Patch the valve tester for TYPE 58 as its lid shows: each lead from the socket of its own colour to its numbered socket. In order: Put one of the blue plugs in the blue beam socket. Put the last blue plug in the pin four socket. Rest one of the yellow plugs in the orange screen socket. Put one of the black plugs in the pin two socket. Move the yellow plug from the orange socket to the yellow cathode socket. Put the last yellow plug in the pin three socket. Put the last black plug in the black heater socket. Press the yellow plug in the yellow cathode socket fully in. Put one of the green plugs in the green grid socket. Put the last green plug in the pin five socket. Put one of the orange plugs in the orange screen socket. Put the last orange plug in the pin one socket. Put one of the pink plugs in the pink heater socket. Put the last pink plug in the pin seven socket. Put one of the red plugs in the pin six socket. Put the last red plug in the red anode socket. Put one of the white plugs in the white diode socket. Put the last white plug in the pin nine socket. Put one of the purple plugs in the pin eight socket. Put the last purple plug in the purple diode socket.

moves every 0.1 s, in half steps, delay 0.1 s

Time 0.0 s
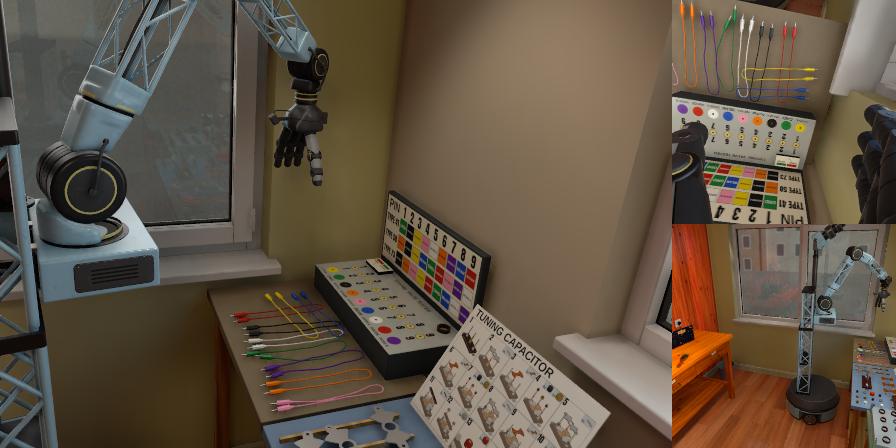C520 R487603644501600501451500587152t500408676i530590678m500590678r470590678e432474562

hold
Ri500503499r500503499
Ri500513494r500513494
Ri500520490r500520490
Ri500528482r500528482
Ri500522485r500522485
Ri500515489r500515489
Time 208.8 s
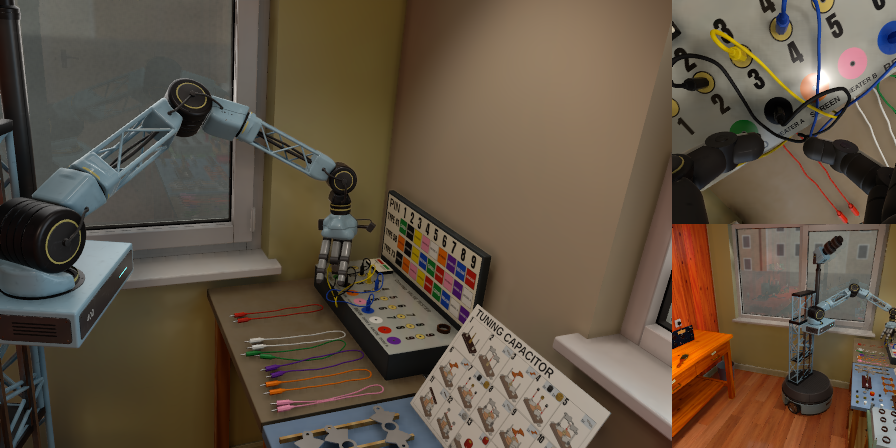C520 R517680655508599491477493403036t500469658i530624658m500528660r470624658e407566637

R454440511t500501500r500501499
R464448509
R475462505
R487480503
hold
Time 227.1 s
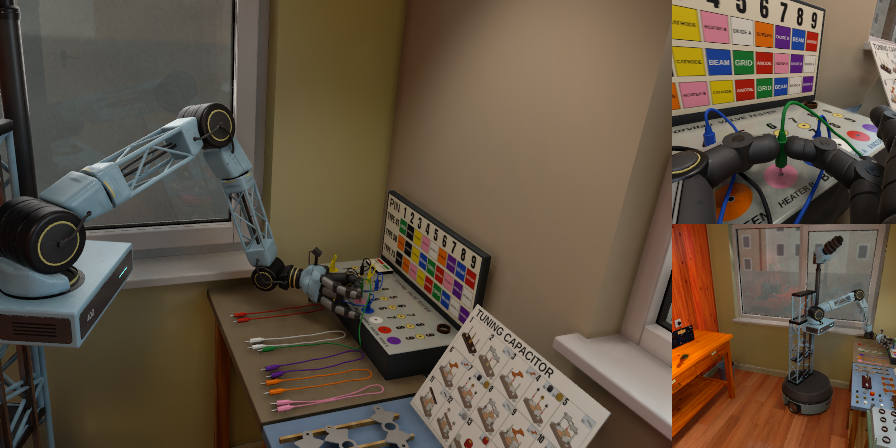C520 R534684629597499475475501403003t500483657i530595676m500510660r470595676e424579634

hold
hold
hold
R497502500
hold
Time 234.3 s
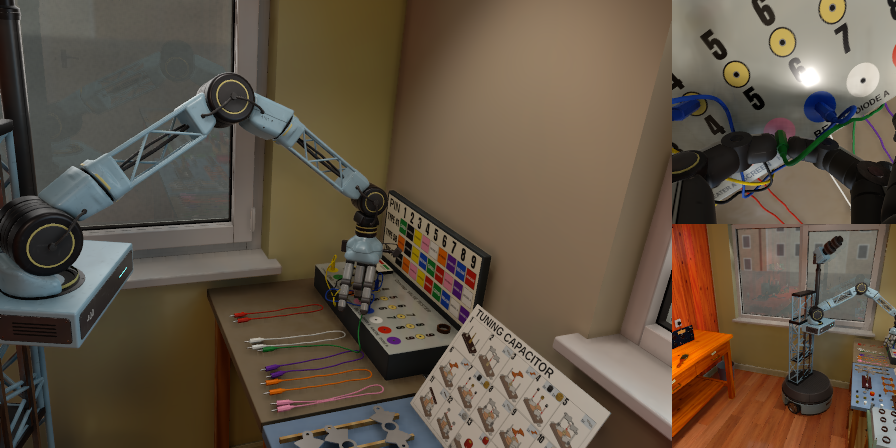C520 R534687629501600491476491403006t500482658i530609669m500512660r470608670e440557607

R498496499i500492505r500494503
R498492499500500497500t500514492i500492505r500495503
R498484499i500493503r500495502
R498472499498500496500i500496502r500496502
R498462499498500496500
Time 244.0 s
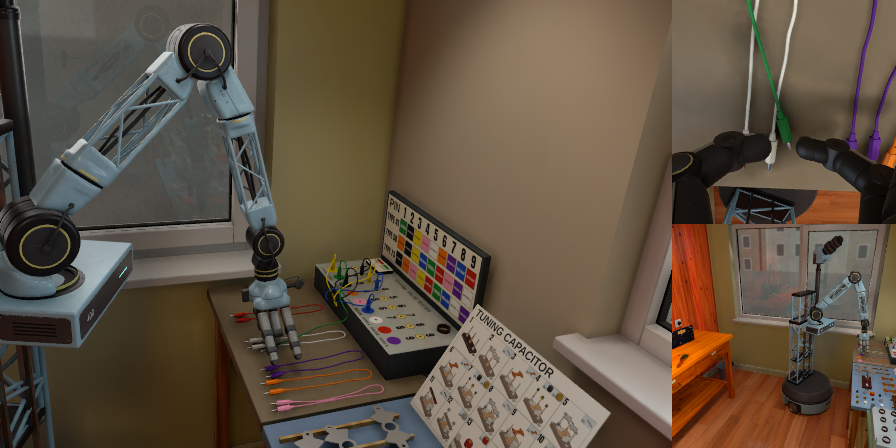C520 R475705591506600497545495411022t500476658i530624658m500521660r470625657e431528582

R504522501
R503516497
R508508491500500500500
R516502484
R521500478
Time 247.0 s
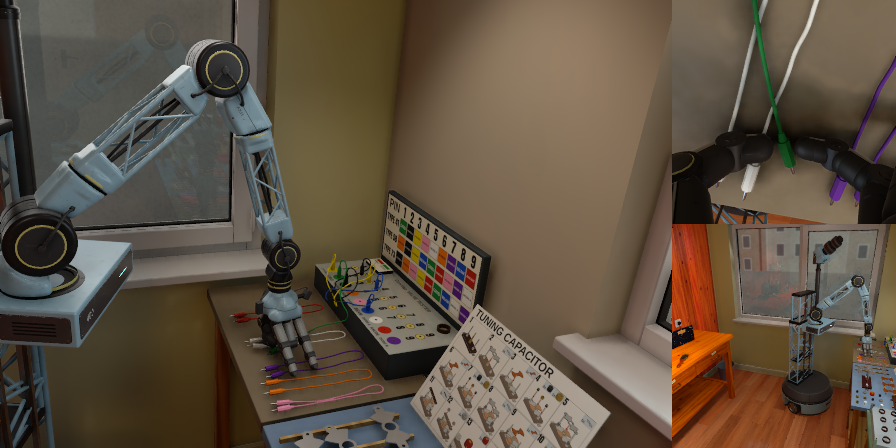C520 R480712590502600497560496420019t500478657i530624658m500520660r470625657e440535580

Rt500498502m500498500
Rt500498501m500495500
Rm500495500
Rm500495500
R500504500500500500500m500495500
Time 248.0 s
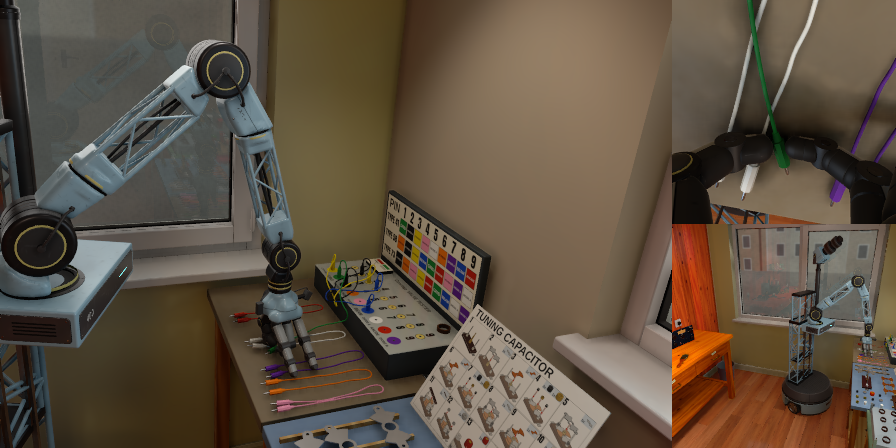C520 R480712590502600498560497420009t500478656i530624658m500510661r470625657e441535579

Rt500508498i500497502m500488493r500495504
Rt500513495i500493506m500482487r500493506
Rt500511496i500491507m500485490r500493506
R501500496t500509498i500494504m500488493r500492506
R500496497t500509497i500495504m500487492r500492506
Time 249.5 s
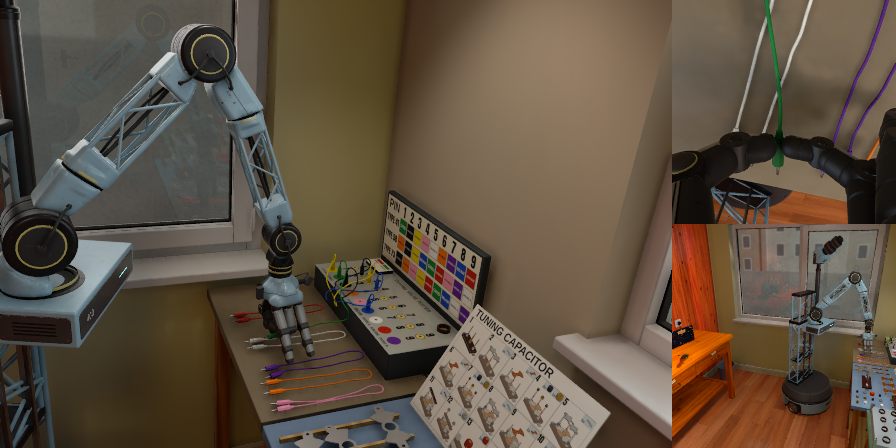C520 R480702590502600497560497420003t500481658i530607671m500508661r470604672e434527576

R500498500500502500500
R505496504504506498500r500498501
R512492507510510498500r500496502
R520484514518516494500
R526476519525522495500e513484431
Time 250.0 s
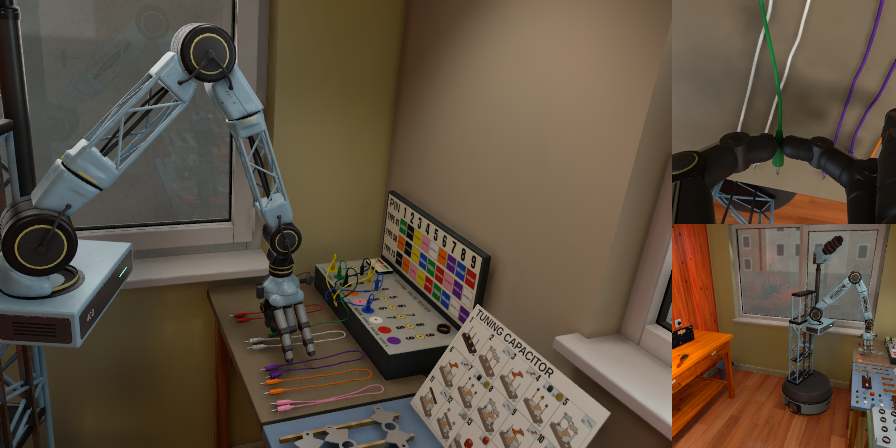C520 R481701591503600500557499418003t500481658i530607671m500508661r470602674e434527574

R531472523528526495500i500501499m500479485r500497501e514486423
R532472524528528495500e517490420
R532472524529528493500e518492416
R535468527530532491500r500497501e516494412
R538466529527536489500e516498409
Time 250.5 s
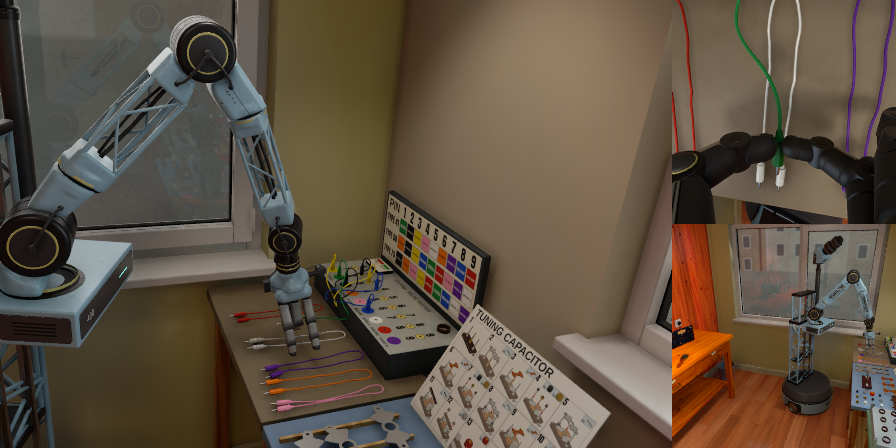C520 R490693598512596524535518408003t500481658i530604673m500508661r470597675e438523553

R543464533521540484500
R544460534514542477500
R544462534507542472500
R542464534500542466500
R541466532495540462500
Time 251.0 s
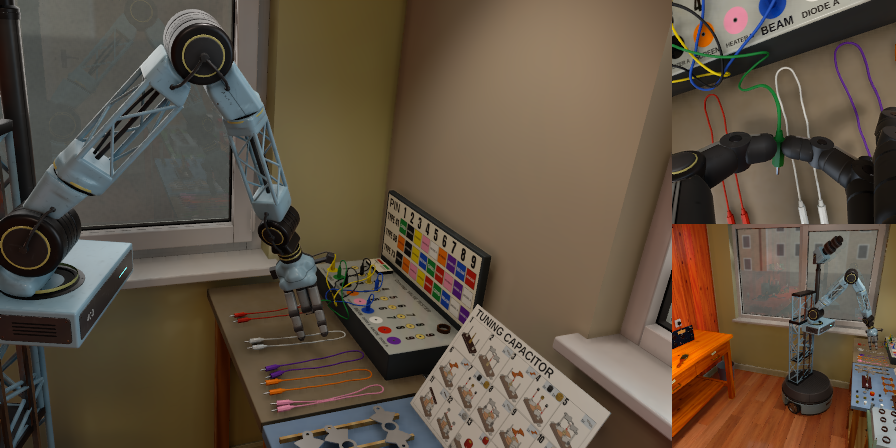C520 R502683606539588527504527404003t500481658i530603673m500508661r470594676e437521548

R540464533490534458500
R541464532489528454500
R541464532484524450500
R543464533480520449500
R543464536478516448500
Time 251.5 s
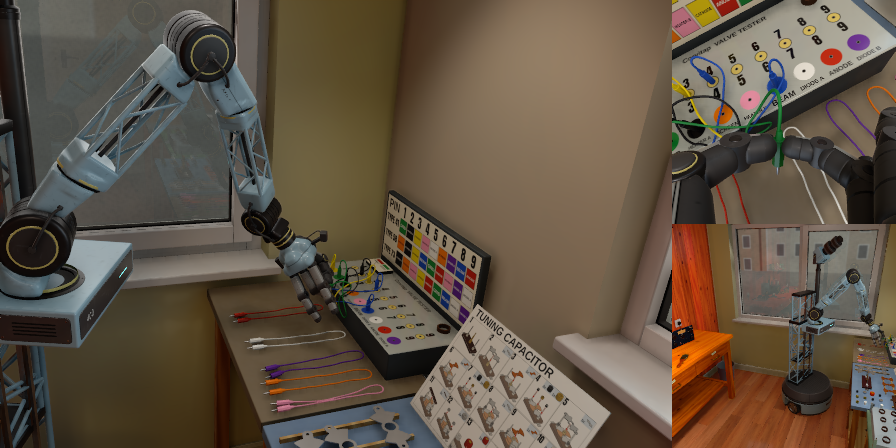C520 R513674613571570507488521403003t500481658i530603673m500508661r470594676e435523563

R544464534477512447500
R543470536475512445500
R543476536475512445500
R543486536477510447500
R538496532478510451500
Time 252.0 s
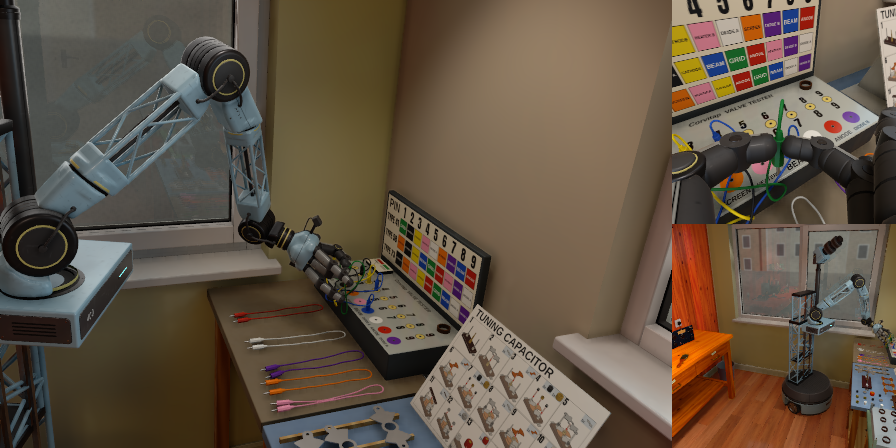C520 R526664622595527485482506402003t500481658i530603673m500508661r470594676e440543592

R532510527483508458500
R523524522487506466500
R515536513491502477500
R508542509493502486500
R503546503
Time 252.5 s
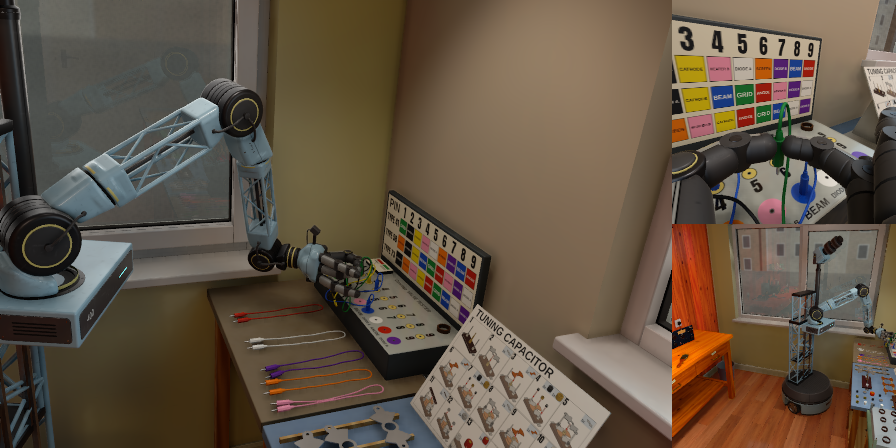C520 R532669627597497478478500403003t500481658i530603673m500508661r470594676e445565608

R502544501
R500540500
R500530500
R498520499500498500500
R500510500
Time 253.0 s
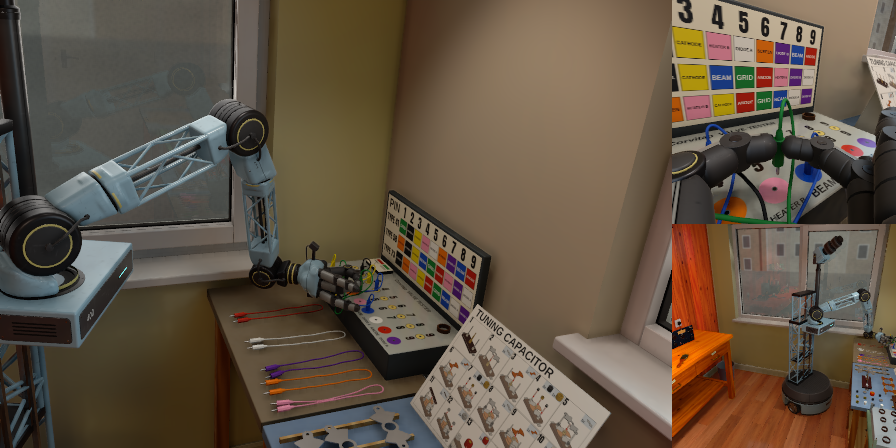C520 R533678628597495477477500403003t500481658i530603673m500508661r470594676e448573610

hold
R500500500t500514492m500478485
hold
hold
R502506501502500501500
R502512501502500504500
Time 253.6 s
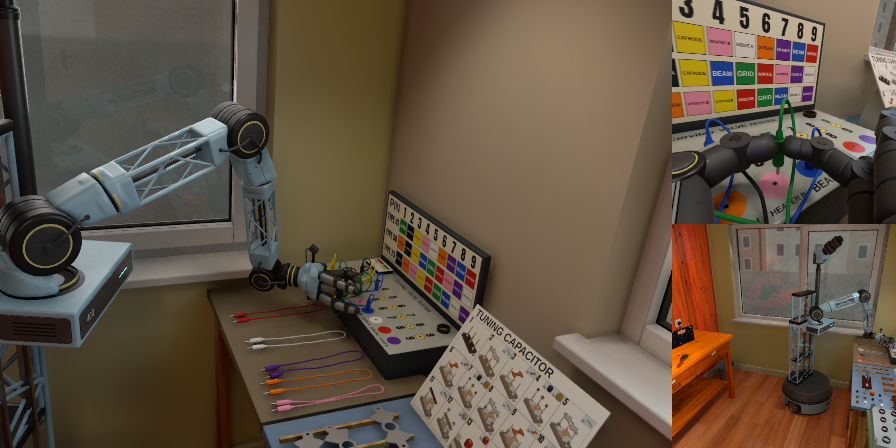C520 R533679628597495478478500403003t500481658i530603673m500508661r470594676e448574610

R502514501
R502512501
R503512500
R504510498
R501508498
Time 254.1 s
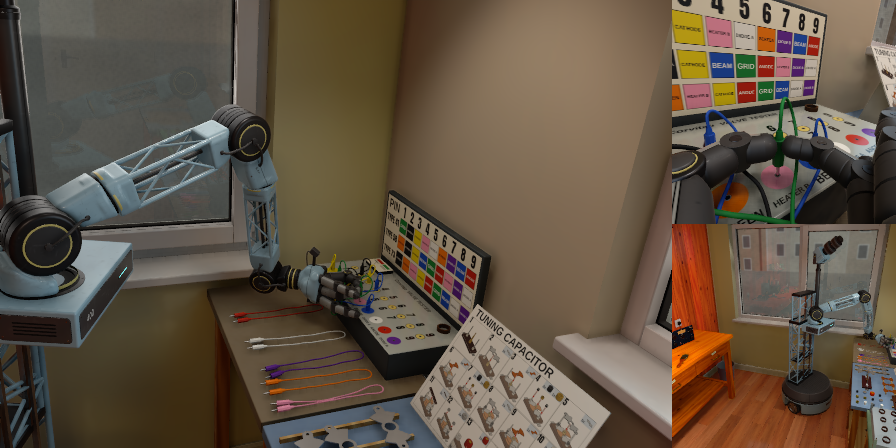C520 R533683628597497478478500403003t500481658i530603673m500508661r470594676e449576611

R498506499
hold
R498502499
hold
hold
hold
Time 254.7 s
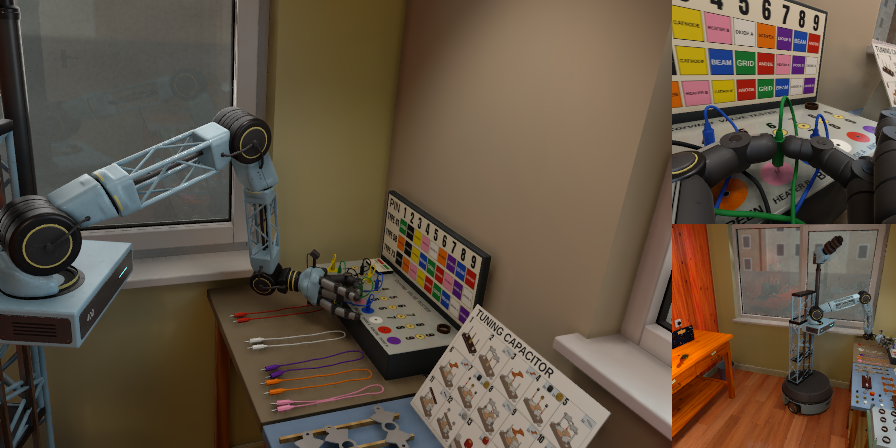C520 R533684628597497478478500403003t500481658i530603673m500508661r470594676e449577611

R497502500
R497504500
R497506500
R497508500
R497508500
R498506499
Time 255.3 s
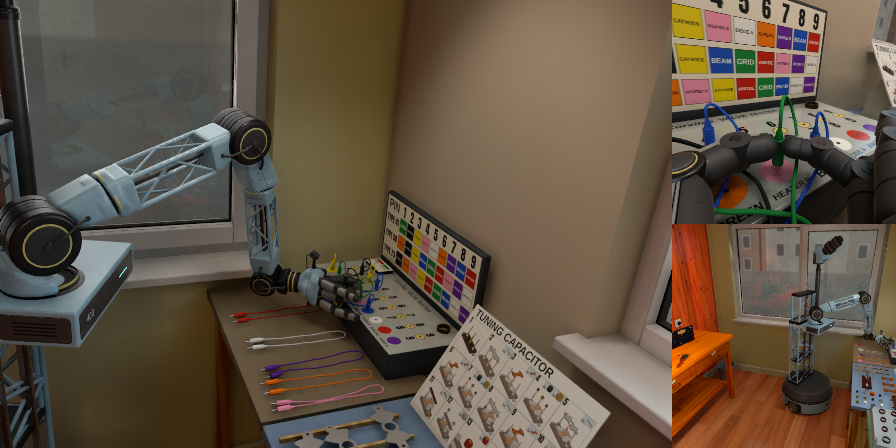C520 R533685628597496478478500403003t500481658i530603673m500508661r470594676e449578611

hold
hold
hold
Rt500513493i500504498m500481487r500503499
R500498500t500506497i500508495m500493493r500514493
R500498500500496503500t500498499i500515489m500508498r500522488
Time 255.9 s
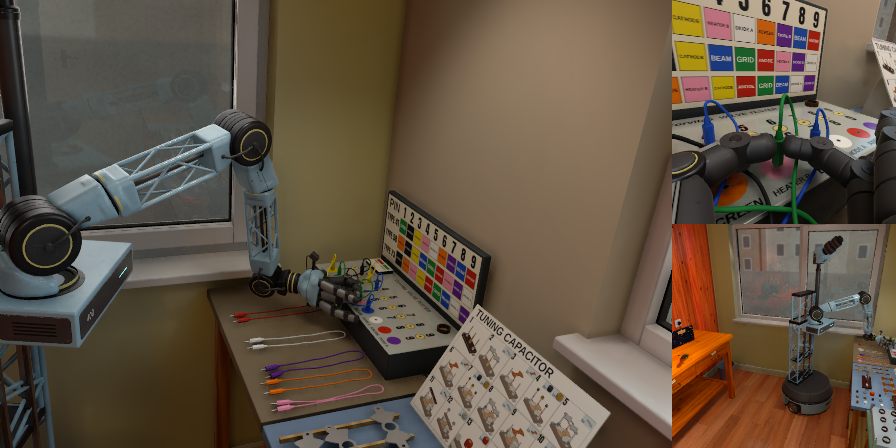C520 R533686628597497478478500403003t500481658i530605672m500508661r470596676e449579611

R498496499501492506500t500495500i500512491m500514499r500521487
R498496499500486510500t500494500m500515500r500514489
R501496498500478513500i500510492m500510501
R503496497500472516500m500503500r500505496
R503494497500468516500t500499500r500504496e498450467
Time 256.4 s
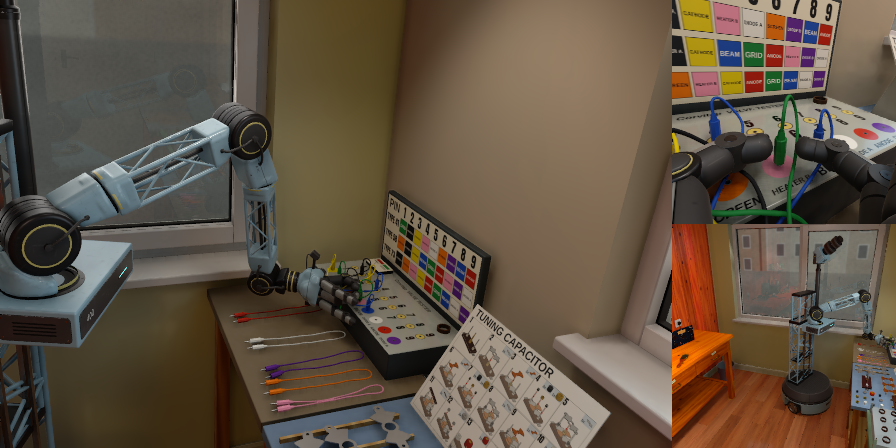C520 R533685628599504490490499400023t500476658i530621660m500522660r470616664e450570606

R500494500499466517500m500499500
R500496500497466519500t500501500r500505496
R503494497496466520500r500504497
R506494499495464522500r500504496
R504496498492462525500r500503497
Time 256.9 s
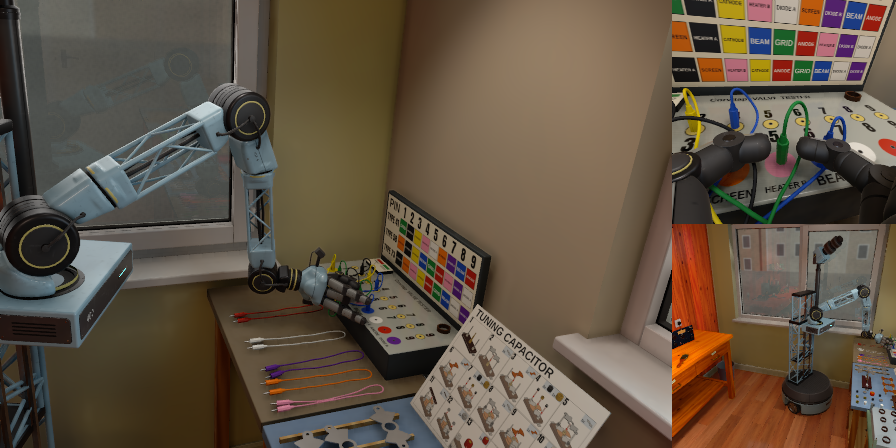C520 R533684629597518516517498401022t500476658i530624657m500522660r470621661e449560598

R503496497491464526500r500504496
R503494500489464529500r500503497
R502496501484466531500
R503496500476470532500e479442447
R504498498469476531500
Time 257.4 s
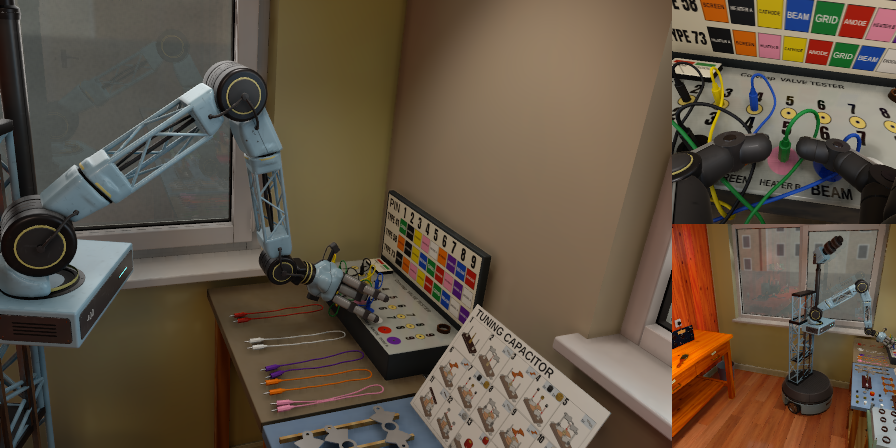C520 R534684630581542541547496412022t500476658i530624657m500522660r470624657e449545581

R508498499460486529500
R508498499456496528500
R506496502462504521500m500503501
R503496503473508514500
R503496503478510508500m500503501
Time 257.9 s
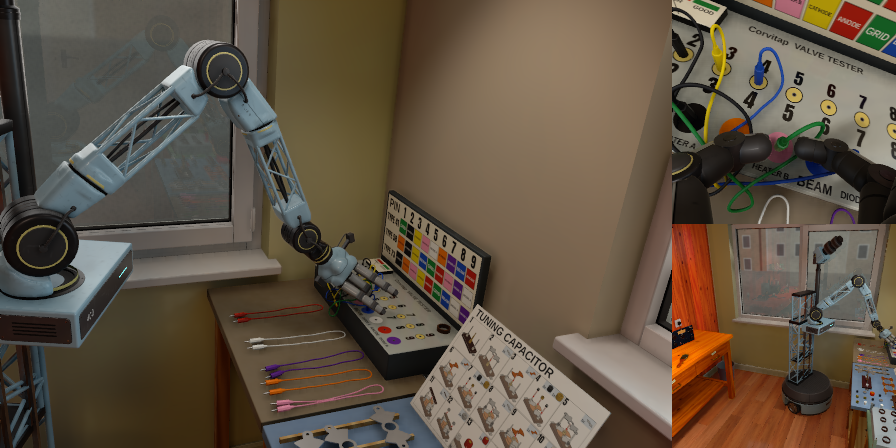C520 R534685629563572530558482420020t500476658i530624657m500520659r470625657e438535585

R503496503479510506500
R502496504479510506500
R502498501481514507500
R502498501482516506500m500500501
R502498504482516506500m500499500
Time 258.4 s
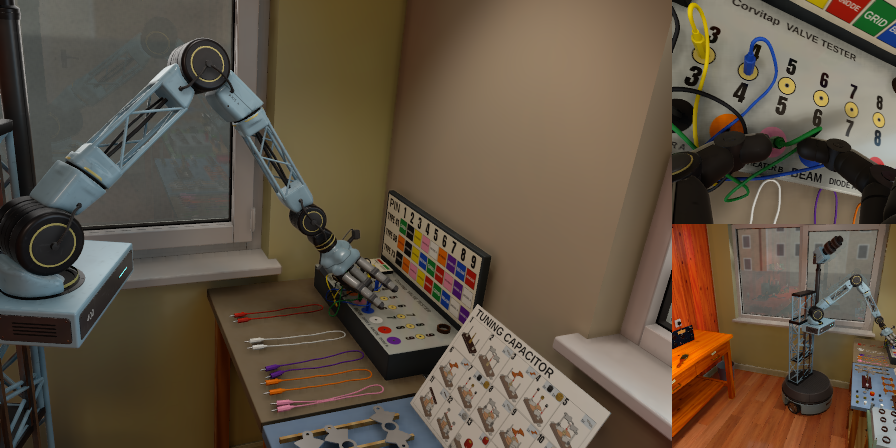C520 R534685628559580509551472419023t500476658i530624657m500523660r470625657e421540610

R502498504482516506500
R503498503481526510500e446564590
R505498504480538515500
R505498504482546519500
R502500504486548523500
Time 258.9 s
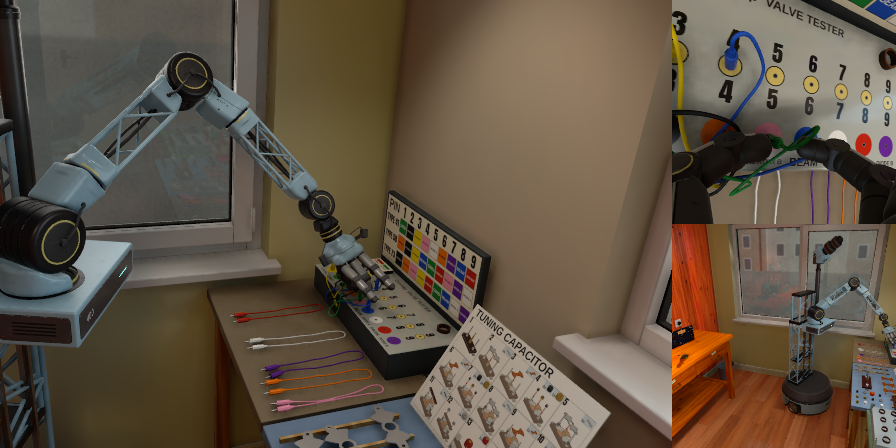C520 R535685628548586483535463414022t500476658i530624657m500522660r470625657e410557631

R503500503492552525500
R504502501497554526500
R504504501500556526500
R503504500502556523500
R503506500509550520500
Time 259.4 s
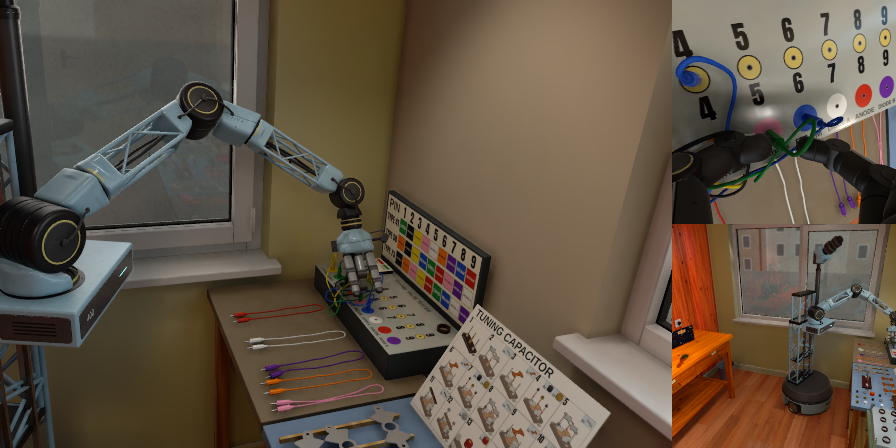C520 R534685628519592465503463407022t500476658i530624657m500522660r470625657e419570633

R502510501518540515500
R501510498529526509500
R501510498537514499500
R500508500532506496500
R500506500524502496500m500499500
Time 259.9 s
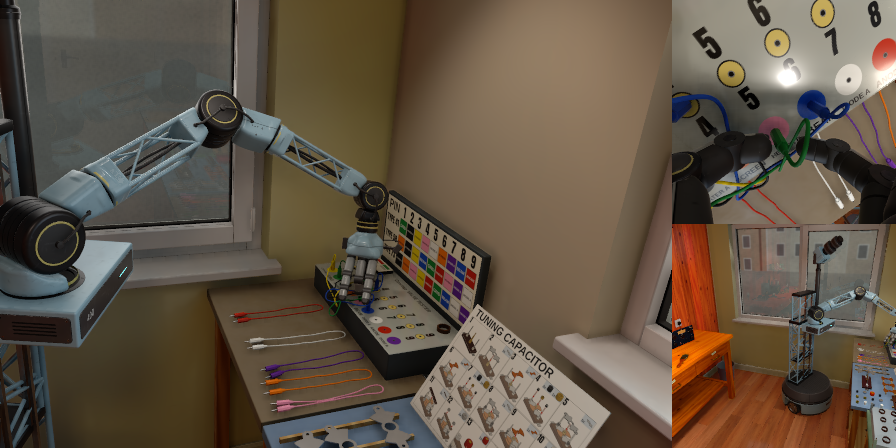C520 R534687628500598483477483404022t500476658i530624657m500522660r470625657e431567623

R499502502514500499500t500504501m500495500
R500500497
R501498498501500498500t500504500m500495500
Rt500504500m500495500
Rt500504500m500495500
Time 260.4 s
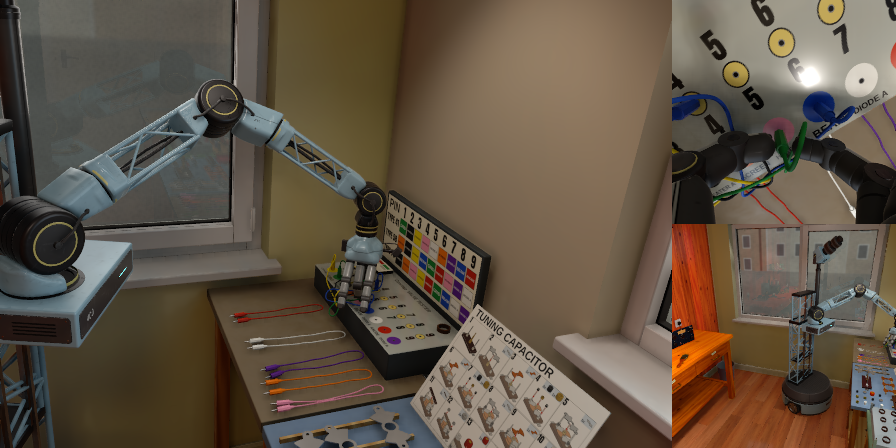C520 R534687628501600491477491403014t500480658i530624657m500517660r470625657e432564620

Rm500495500
Rt500501498m500497498r500500501
Rt500506496i500497503m500489494r500496503
Rt500511493i500493506m500481488r500493506
Rt500513493i500493506m500479487r500493506
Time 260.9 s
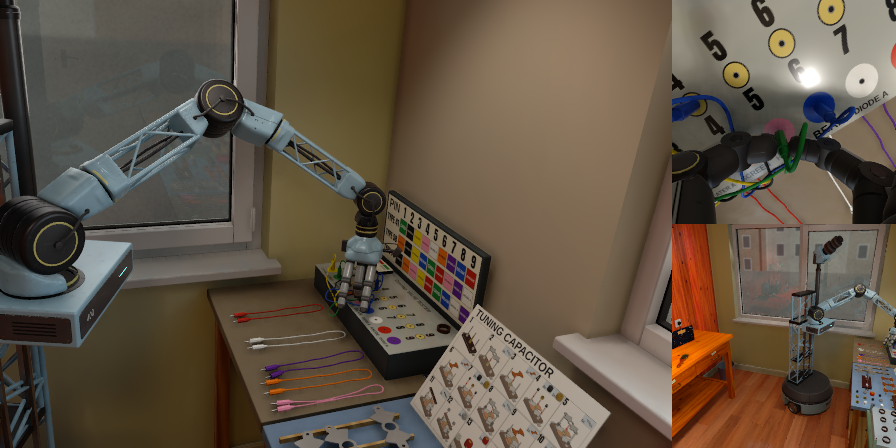C520 R534688629502600491477491403007t500482658i530622659m500513660r470621659e432564620

Rt500513493i500492506r500492506
Ri500492506m500480488r500492506
Ri500492506r500492506
Ri500492505r500492505
Ri500492505r500492505
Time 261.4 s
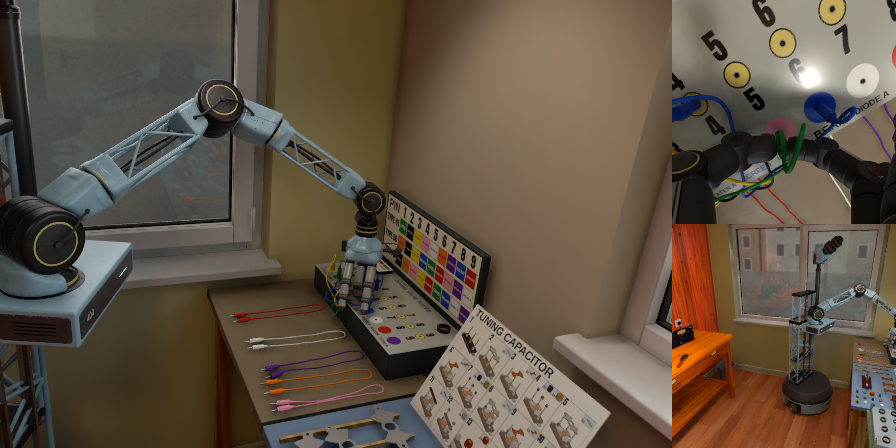C520 R534687629502600491477492403006t500482658i530612668m500512660r470611667e432564620

R498498499t500514493i500493504r500492505
R498494499i500493504r500492505
R498486499500500497500t500514492i500494503r500492504
R498474499
R498460499t500514492i500496502m500479487r500495502
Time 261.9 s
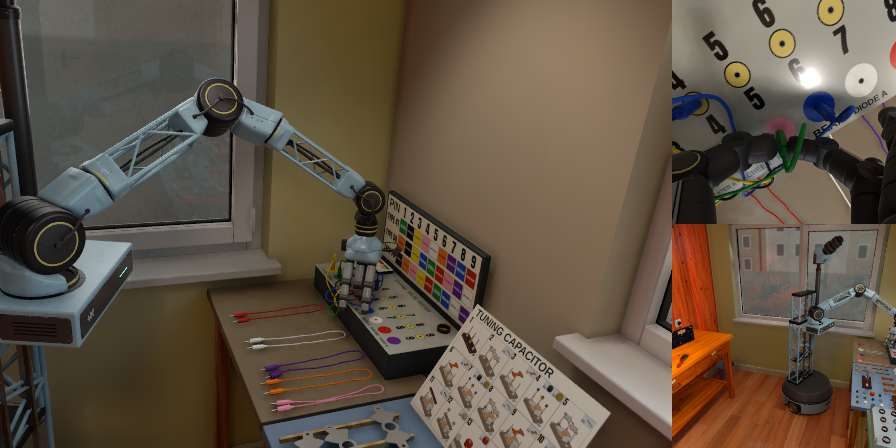C520 R534686629503600491476492403006t500483658i530601674m500512660r470599674e431564620

R500452500498500499500i500496502r500496502
R500446500
R499442502500498500500
R504446501500490500500
R510456503500482500500i500498500
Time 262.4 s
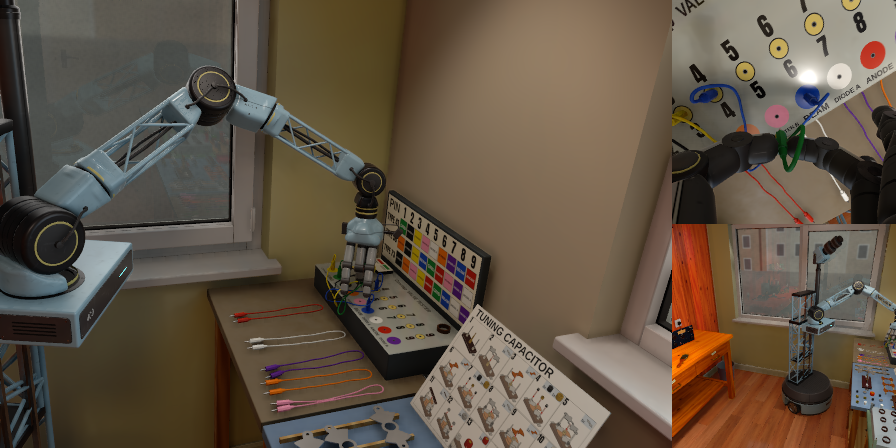C520 R534673629504600491477492403006t500483658i530597676m500512660r470594677e428557619

R515472507502472501500
R519482508502464501500
R525490508502456501500
R528496510502450501500
R531496510502448501500e524506481
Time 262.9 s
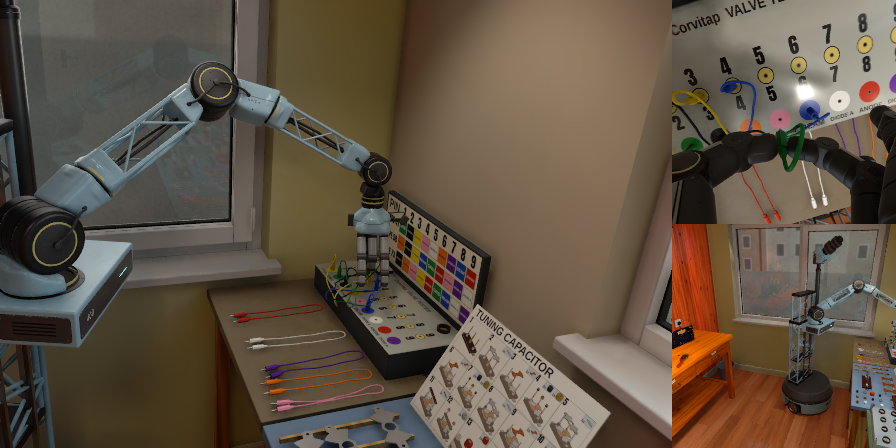C520 R539667631506600493509492401006t500483658i530594676m500512660r470594677e430553614

R531494510502448501500e523506482
R529494511501448498500
R529494509501448498500
R528498510501448498500
R528502510500450500500
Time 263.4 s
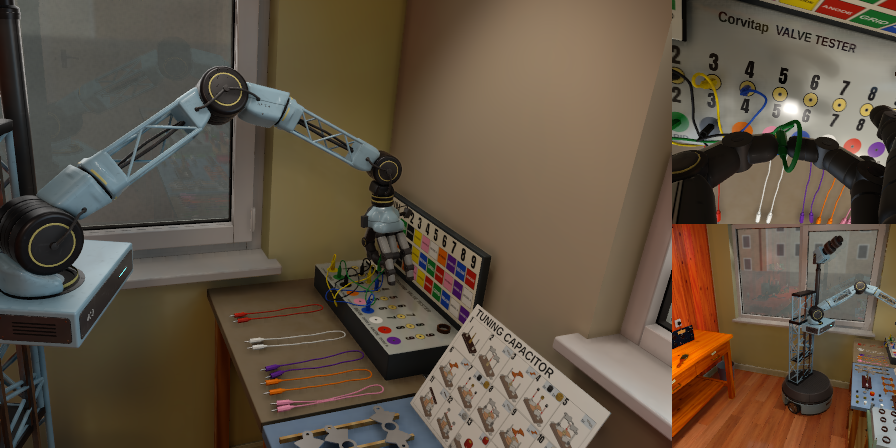C520 R547665633508600496554492416006t500483658i530595676m500512660r470594677e436554609

R524508509501456498500
R519516508501464498500
R513526503500474497500
R507536504498484499500
R503544503
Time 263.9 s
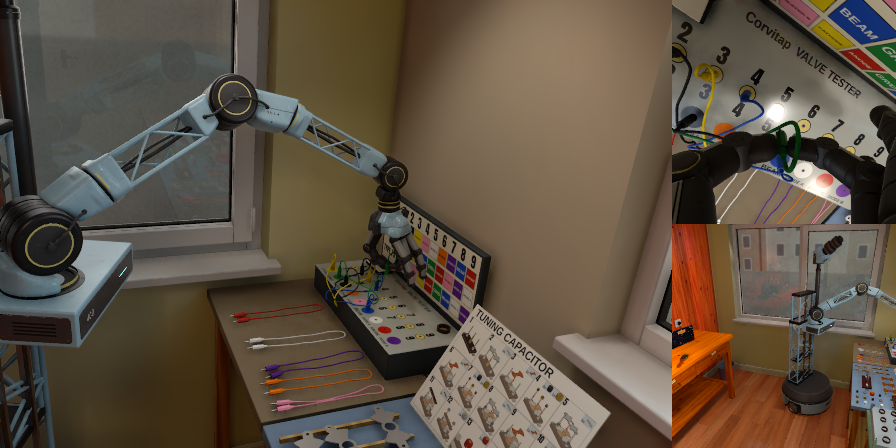C520 R552670636511599499579491439006t500483658i530595676m500512660r470594677e442557605

R501546498
R501542498501500498500
R500536500
R498528499
R498518499
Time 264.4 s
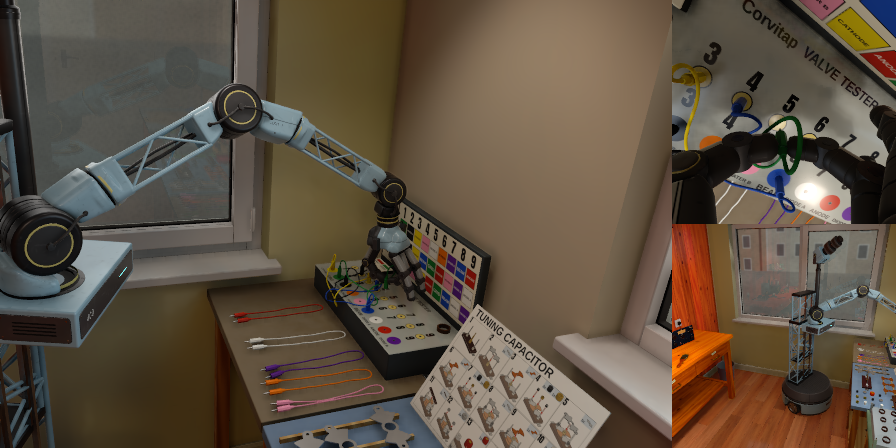C520 R553681636511599499580491441006t500483658i530595676m500512660r470594677e445563606

R498506499
hold
R500500500
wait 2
R500502500503500500500
R499508502
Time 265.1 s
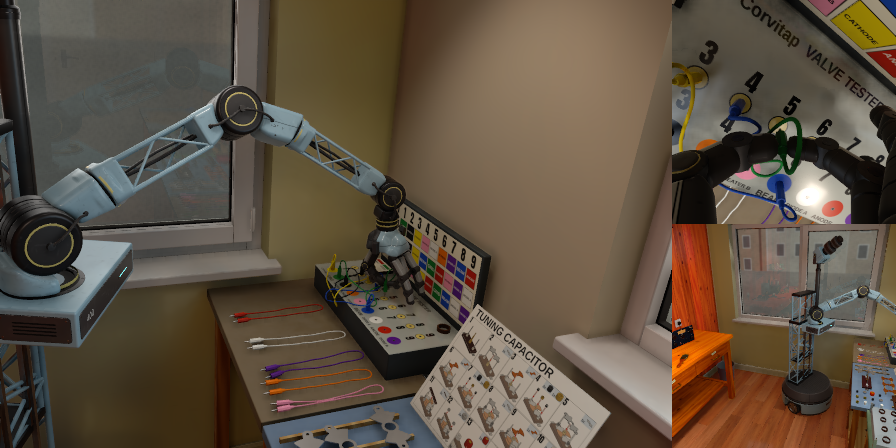C520 R553682636511599499580491441006t500483658i530595676m500512660r470594677e445564606

R500510500503500500500
R500510500
R500508500
R500508500
R500506500
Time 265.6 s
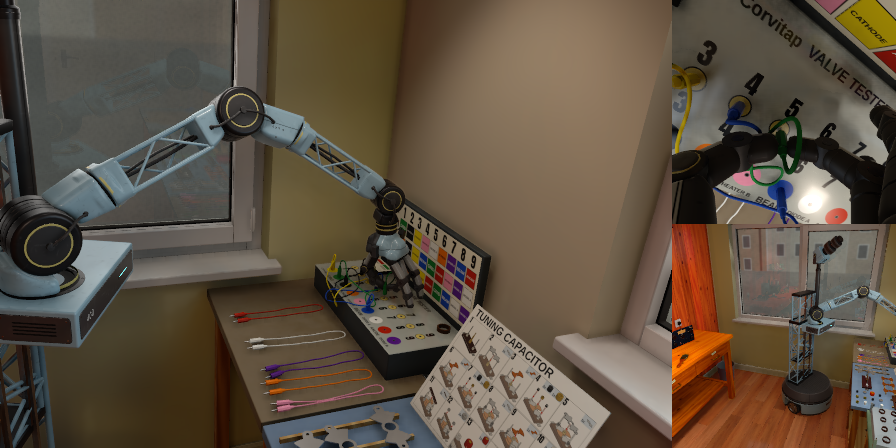C520 R553685636511599501580492440006t500483658i530595676m500512660r470594677e446564606

hold
hold
R500510500
R500518500
R501524498498500499500
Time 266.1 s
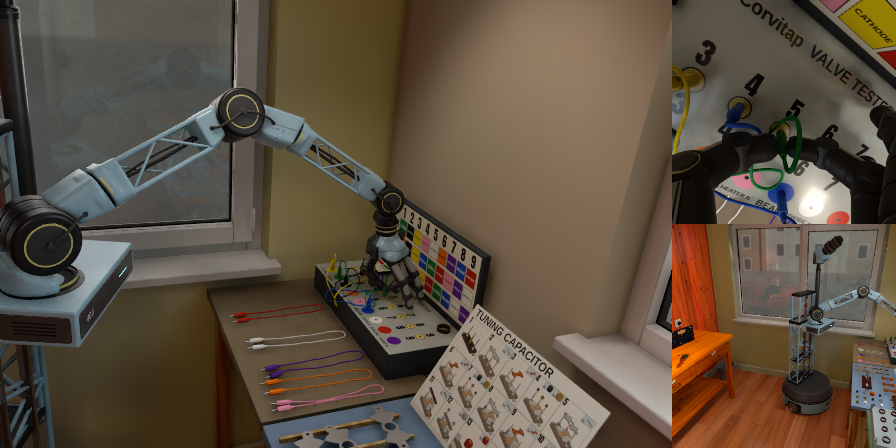C520 R553687636511599501580492440006t500483658i530595676m500512660r470594677e447565606

R503524500
R500528497
R498530496
R497526497
R497526500
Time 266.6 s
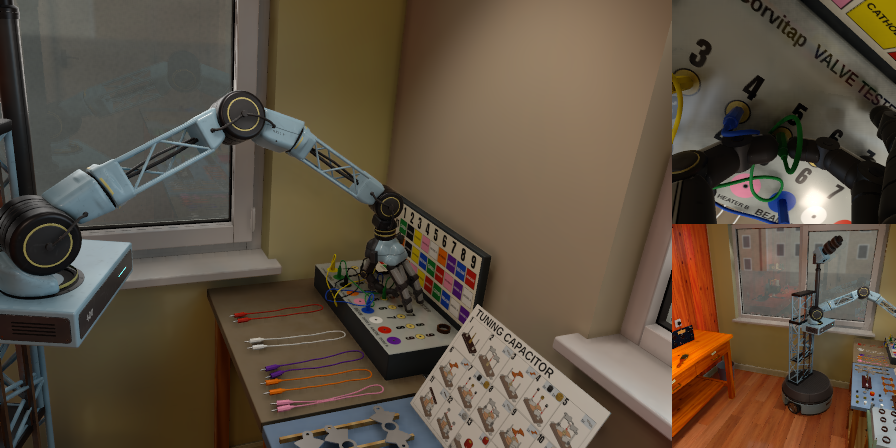C520 R553689637512599501580491440006t500483657i530595676m500513659r470594677e447566607

R498526499
R503524497
hold
hold
R503512497t500511495i500503499m500481491r500503498
R501500496t500507498i500514493m500490496r500515492
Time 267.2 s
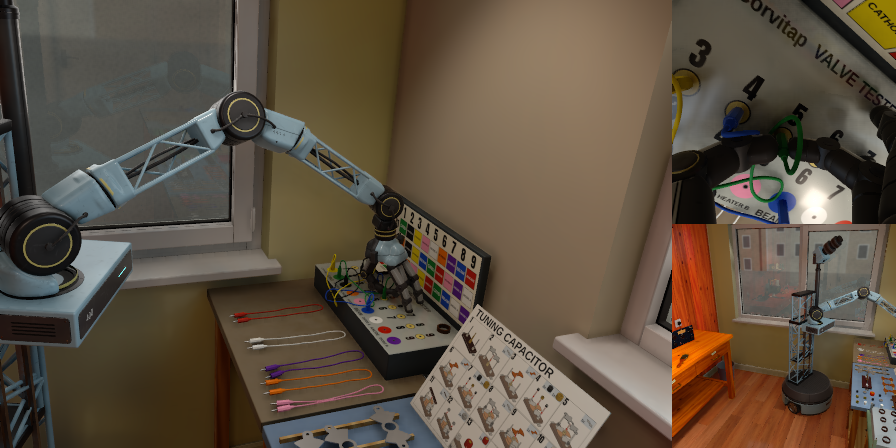C520 R553689637512599501580491440006t500483656i530595676m500513658r470594677e447567607

R501492496t500497500i500519490m500503500r500522487
R499482494t500491501i500522486m500511501r500526483e487488503
R493470489t500486502i500518487m500517501
R485460480t500486500i500512490r500510492
R477460468t500493500m500507501
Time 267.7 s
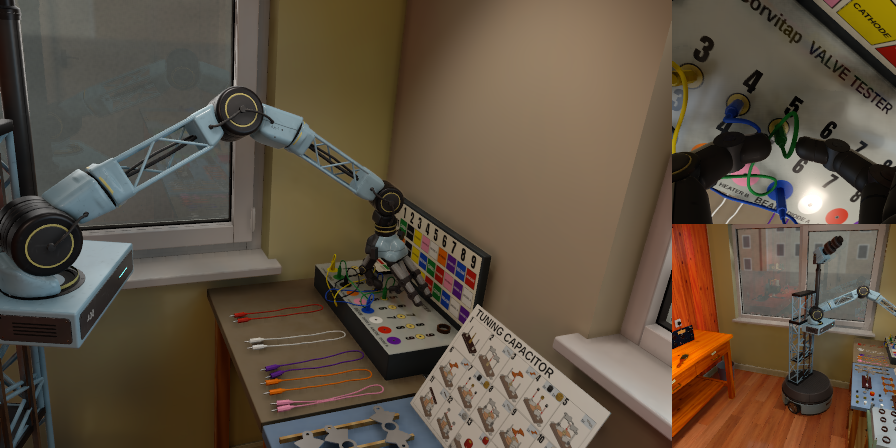C520 R552685635512599500580491440027t500474658i530620661m500524660r470622659e445564607

R471458460t500498500m500501500
R469448459500500500500t500501500r500501499
R472440461
R479448469t500501500
R484462479
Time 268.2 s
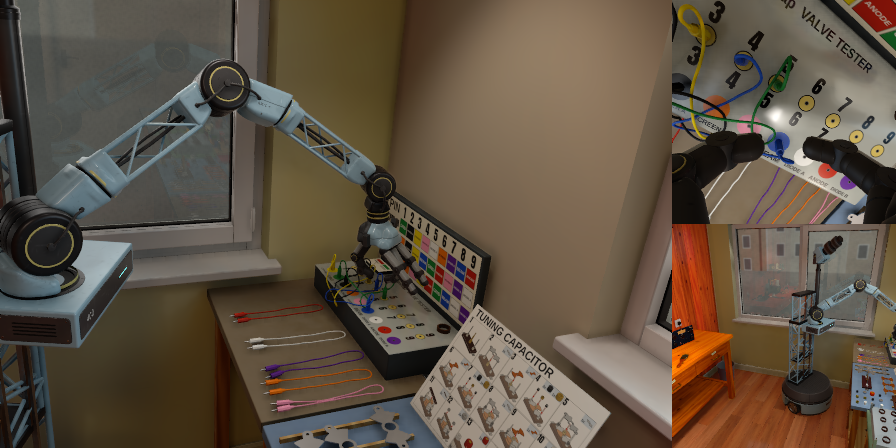C520 R544670624512599501580490440035t500470658i530624657m500528660r470625657e437547600

R491480490
hold
hold
hold
R492502491
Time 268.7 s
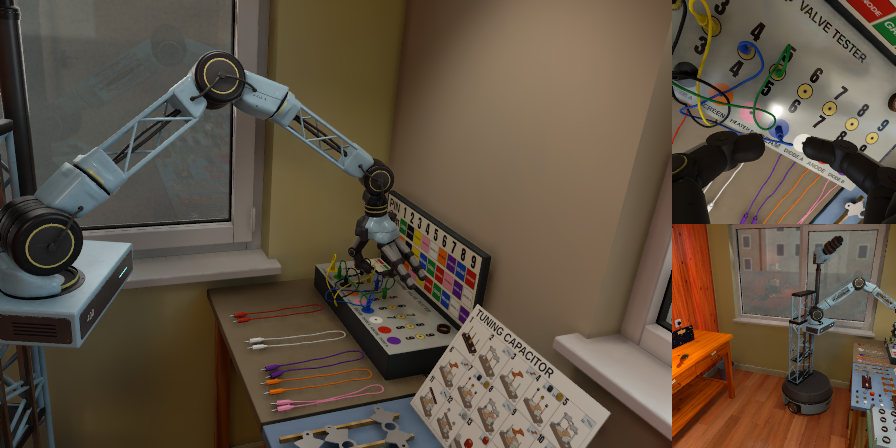C520 R543668623512599500580491440034t500470658i530624657m500528660r470625657e436544600

R484504479t500501500m500498500
R470508464500500497500t500505500m500495500
R457510449m500495500
R440516432500498497500m500495500
R430520418500498497500t500503500m500496500
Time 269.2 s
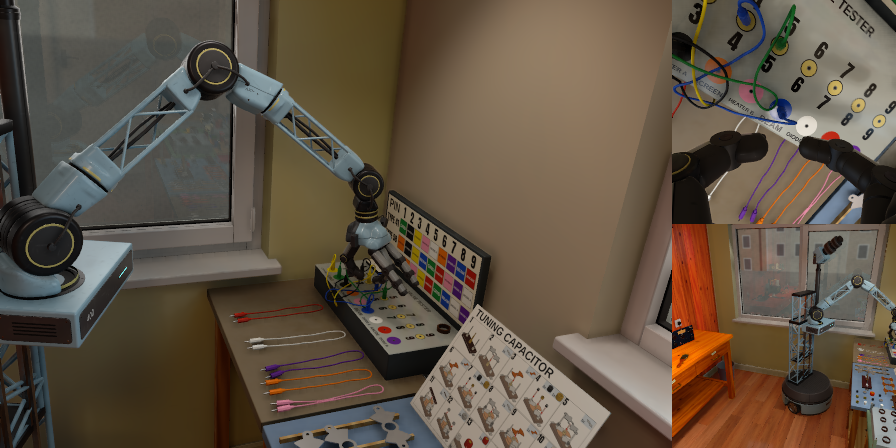C520 R534671612514599500580489441026t500474658i530624657m500523660r470625657e431536595

R422526412500500497500t500503500
R421526411500500497500t500499500
R422530409500500497500t500501499i500498502m500495498r500498502
R424532411500500497500i500501500m500500499r500500501
R424536413500500497500m500499499
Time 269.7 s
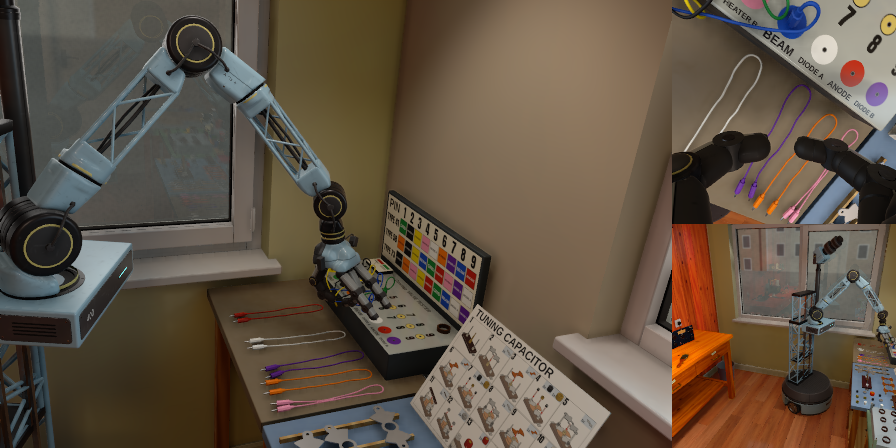C520 R514678589518598501580486441019t500476658i530624657m500518659r470624657e425524583

R424540413497498497500t500502500m500502501
R425542412498498499500r500500499
R428542417500500497500
R441536430r500503497e516490446
R451528446501500498500e518494450
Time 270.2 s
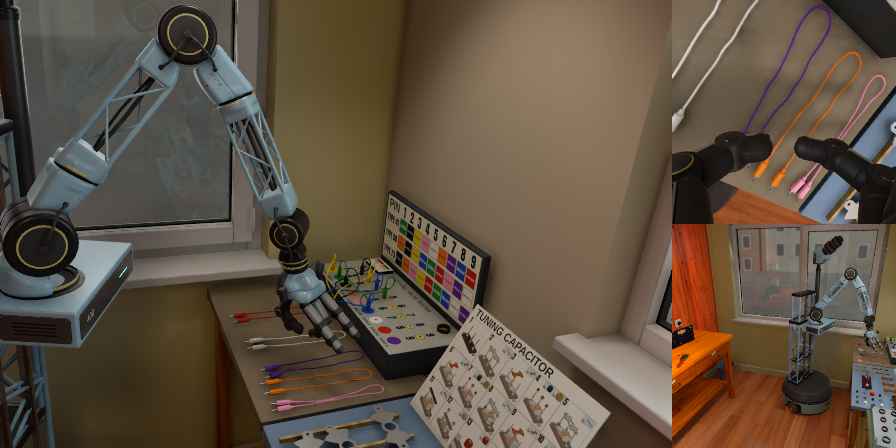C520 R495689567521598500580483442019t500477658i530625656m500520660r470620661e427519568

R460524457503498500500r500505496e520496441
R463524457r500505496
R469520462504500501500r500503497
R475516471506500499500
R476514472507500501500
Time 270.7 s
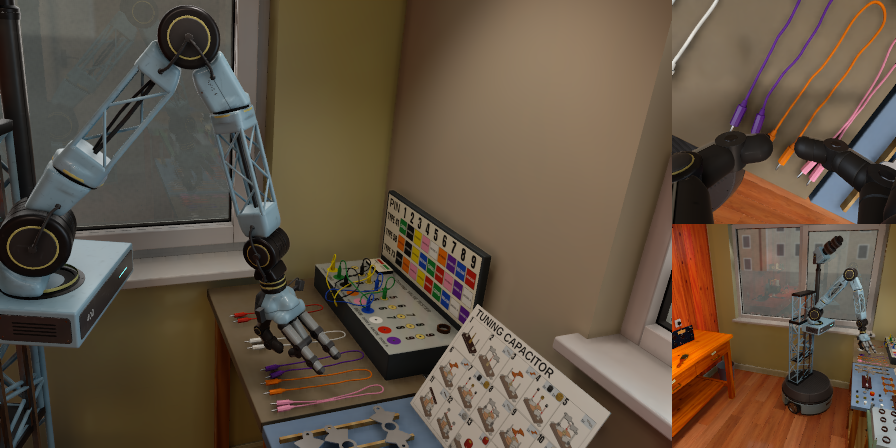C520 R487694558522598503580484442019t500477658i530625657m500520660r470624658e431519555

R476516472507498501500
R476516472507498501500
R476514472508500499500
R476512475508500499500
R476514475510498500500e509512417
